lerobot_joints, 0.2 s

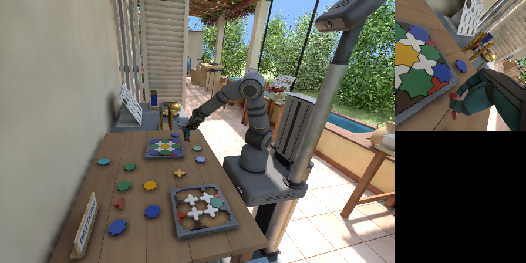R joints -26 18 -65 129 -31 19 73, 347 -278 50, 0 -1 -100, 20 -98 1, 5, tips 13 27 105, 13 53 106, 6 37 57. Torso joints 526. Base. Camera 555 651 561, -25 -87 -43, -97 25 7
{"j1.pos": -26.1, "j2.pos": 17.8, "j3.pos": -64.6, "j4.pos": 128.6, "j5.pos": -31.2, "j6.pos": 18.6, "j7.pos": 72.8, "grip.pos": 6, "thumb_x.pos": 12.8, "thumb_y.pos": 27.5, "thumb_z.pos": 104.5, "index_x.pos": 13.0, "index_y.pos": 53.0, "index_z.pos": 105.7, "middle_x.pos": 5.8, "middle_y.pos": 36.6, "middle_z.pos": 56.8, "t1.pos": 525.9, "forward.pos": 0.0, "left.pos": 0.0, "turn_left.pos": 0.0}

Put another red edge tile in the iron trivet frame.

{"j1.pos": -44.7, "j2.pos": 11.9, "j3.pos": -74.8, "j4.pos": 133.5, "j5.pos": -41.0, "j6.pos": 18.1, "j7.pos": 76.9, "grip.pos": 0, "thumb_x.pos": 13.4, "thumb_y.pos": 32.8, "thumb_z.pos": 103.4, "index_x.pos": 13.6, "index_y.pos": 47.6, "index_z.pos": 103.8, "middle_x.pos": 5.7, "middle_y.pos": 36.5, "middle_z.pos": 56.8, "t1.pos": 525.9, "forward.pos": 0.0, "left.pos": -0.1, "turn_left.pos": 0.0}
